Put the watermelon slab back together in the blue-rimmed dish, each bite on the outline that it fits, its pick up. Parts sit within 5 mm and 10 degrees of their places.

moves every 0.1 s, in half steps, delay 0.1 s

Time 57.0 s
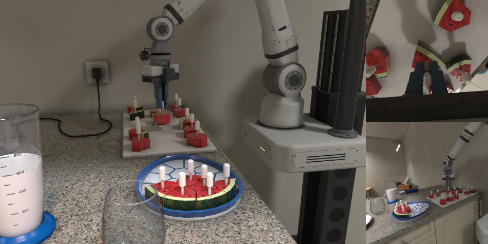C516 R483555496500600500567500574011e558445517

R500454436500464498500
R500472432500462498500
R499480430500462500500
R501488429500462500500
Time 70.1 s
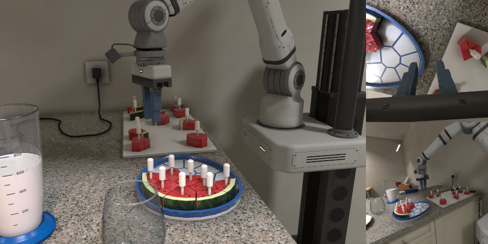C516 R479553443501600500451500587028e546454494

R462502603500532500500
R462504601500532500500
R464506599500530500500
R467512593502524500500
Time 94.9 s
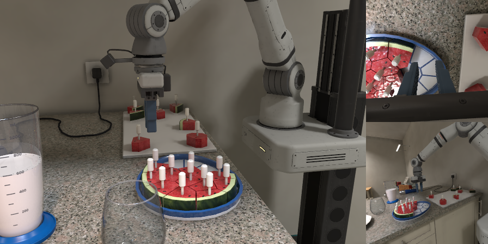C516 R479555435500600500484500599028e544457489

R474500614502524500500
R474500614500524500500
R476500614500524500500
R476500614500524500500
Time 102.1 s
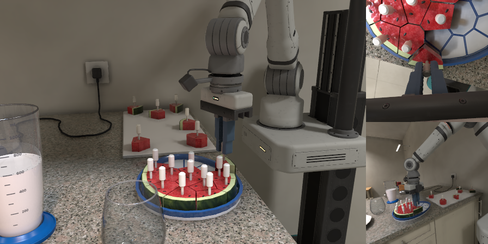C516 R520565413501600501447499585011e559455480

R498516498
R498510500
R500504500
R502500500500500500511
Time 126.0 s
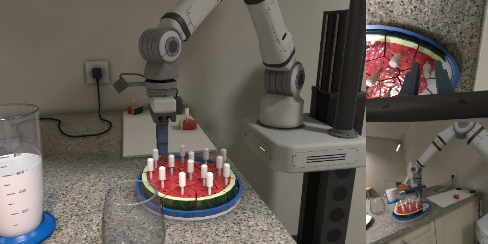C516 R487567425500600501481499598022e544460482

R502436548500508500500
R505458590500516500506
R504478612500524498500
R506488616500532498500
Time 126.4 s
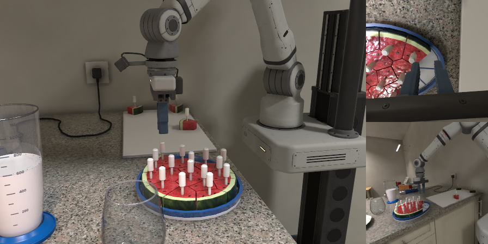C516 R487556438499600500488500599022e550452494

R506496614502538500500
R506498614502540500500
R506498614500540500500
R504500614500540500500
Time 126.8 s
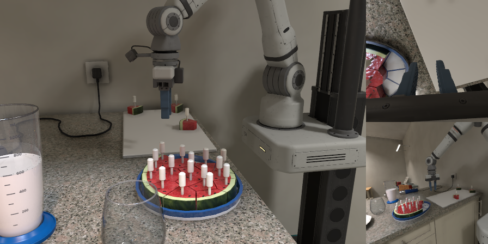C516 R489555462500600500516500599028e556447507

R506500614502540500500
R506500614502540500500
R504500614502540500500
R504500614502540500500
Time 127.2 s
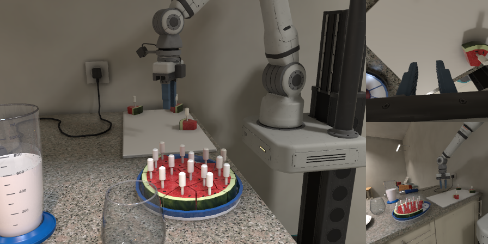C516 R490555486500600500544500590028e562444516

R504500612502540500500
R506500614500540500500
R504500614500540500500
R504500614502540500500
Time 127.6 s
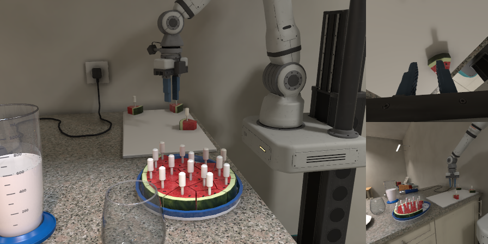C516 R491555507500600500565500576028e566443521

R504500614502538500500
R504500614502538500500
R504500616502540500500
R504502616502538498500
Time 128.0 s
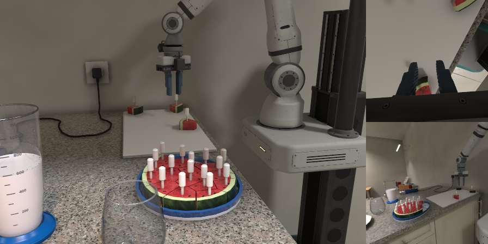C516 R493555533500600499586500551028e568442527

R504506612502530498500
R503510602502522500500
R501512576502512500500
R500512548502504500500
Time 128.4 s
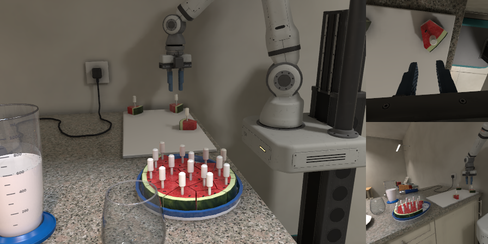C516 R494556553501600499594499534028e565443531

R499508524
hold
hold
hold
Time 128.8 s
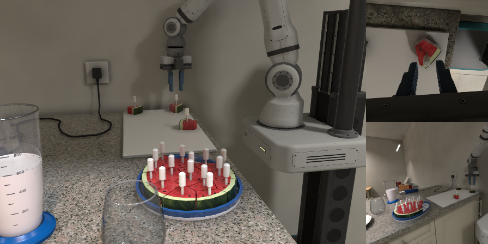C516 R494558560501600500595499532028e563443533

R500514500
R500528500
R500538500
R498538500500500500481
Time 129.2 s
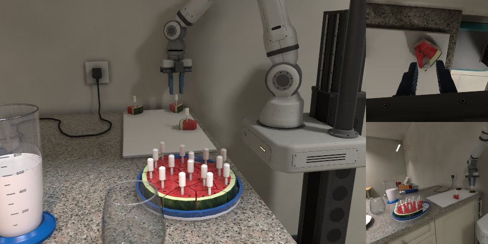C516 R494562560501600500595499532028e561444534

R500526500
R500512500
hold
R500502500
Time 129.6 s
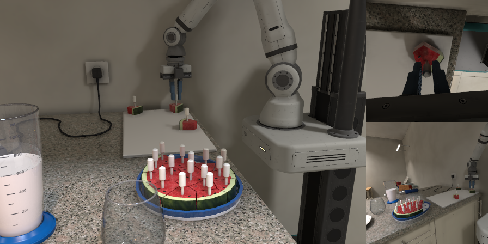C516 R494566560501600500595499532011e558445535

hold
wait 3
R500482498
R499458494
R501432474500496502500
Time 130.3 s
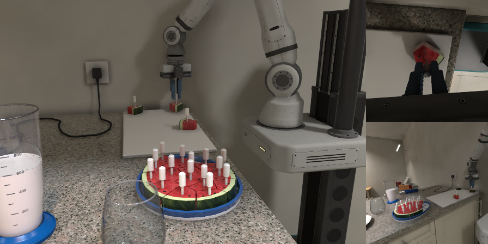C516 R494563559501600500595499532011e560444534

R500420450500490502500
R498428422500482500500
R496448402500476498500
R496472390500474498500
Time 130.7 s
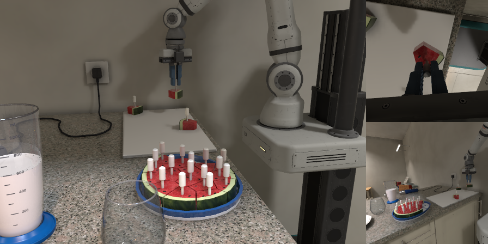C516 R493548545501600501590499543011e571442528

R498486385498474500500
R502494385498472500500
R504498385498472500500
R506502382498472500500
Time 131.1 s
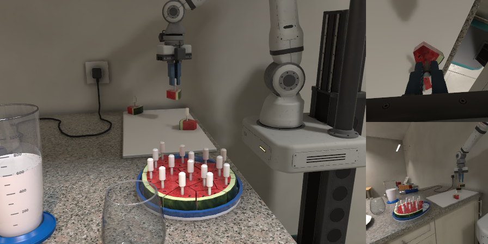C516 R493546521501600501580499560011e574441524

R506502382498472500500
R508502382500472498500
R512500384500474498500
R514500383498474500500
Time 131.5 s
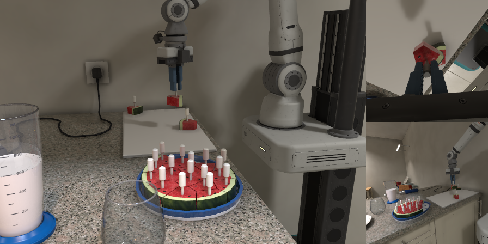C516 R495546499501600501569498573011e572441522

R518502385498472500500
R520502385498472500500
R522502384498472498500
R524500386498472498500
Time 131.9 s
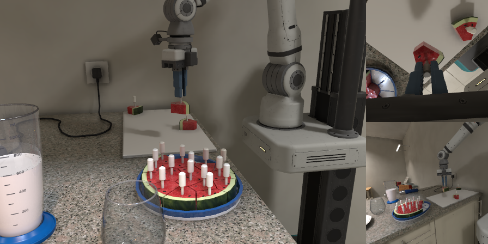C516 R498546476500600501553499585011e569442516

R526502386498472500500
R530504385500472500500
R532508387500474500500
R532514387498474500500
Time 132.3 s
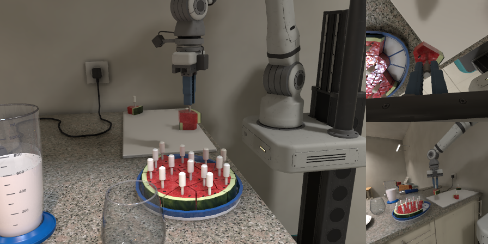C516 R504547452500600502535498594011e565444508

R531520391498476498500
R530532402498480498500
R526544416498486500500
R517546445498492500500
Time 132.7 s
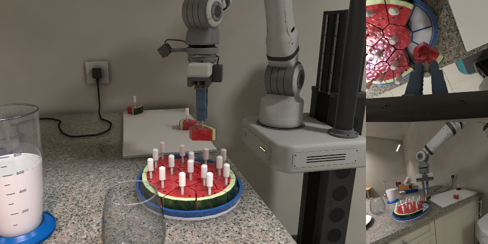C516 R511553429500600501519499598011e561449493

R507540475500496500500
R501522492
hold
R500500500
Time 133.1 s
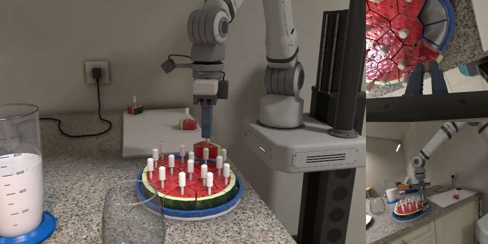C516 R512558425500600501517499599011e559451489

hold
hold
hold
R502506500
R500514500
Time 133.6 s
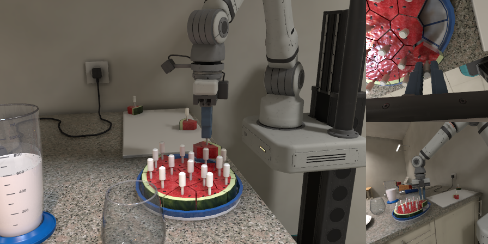C516 R512558425500600501517499599011e559451489

R500524498
R500530498
R500530498
R500524498
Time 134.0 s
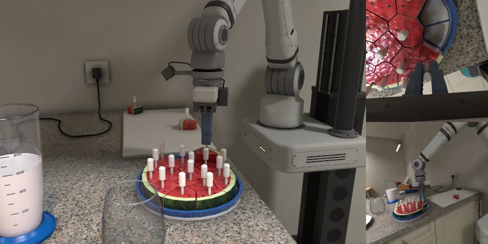C516 R512564425500600501517499599011e557453486

R500516498
R500508498
R500504500
R500502500500500500511
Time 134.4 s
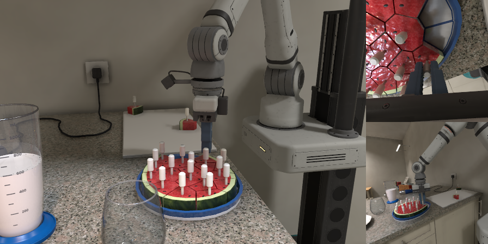C516 R512567425500600501517499599011e556454485

hold
hold
hold
hold
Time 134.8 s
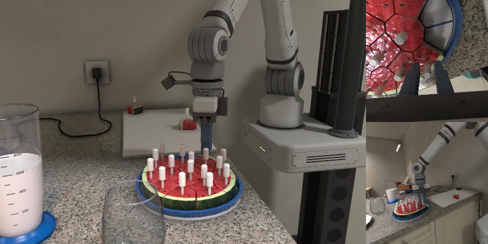C516 R512567425500600501517499599022e556454485

hold
R500470500
R499442506
R495438539500494500500
R491454574500486500506
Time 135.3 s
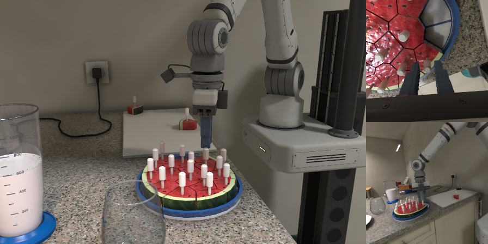C516 R512560426500600501517499599022e559451490

R488472596500478500500
R489488604500470500500
R487498608500466500500
R487500608500464500500
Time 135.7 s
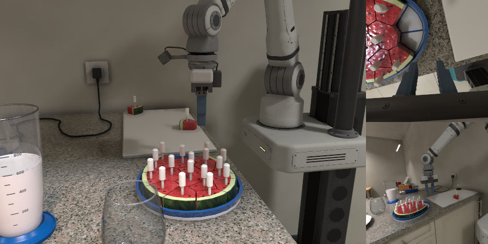C516 R509555446500600500499500600028e564445504

R487498608500464500500
R487500608502464500500
R487500608502466500500
R487502608500466502500
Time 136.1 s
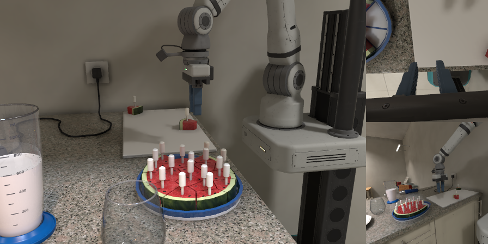C516 R507555469501600500473500596028e569443514

R487502608500464502500
R487504608502464500500
R486506600502472500500
R487510590502480500500
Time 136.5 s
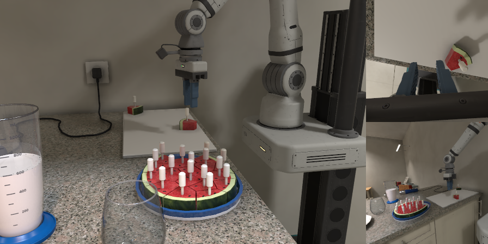C516 R505556491501600499450501587028e573441520

R490510566502488502500
R493512539
R498508516
R499504506
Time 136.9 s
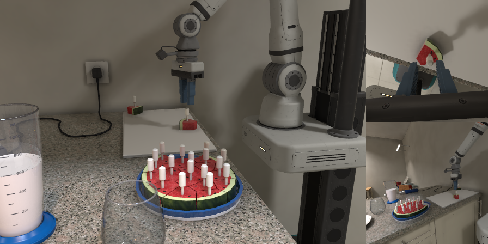C516 R503558503501600499444501583028e573441522

hold
hold
hold
hold
R500512500
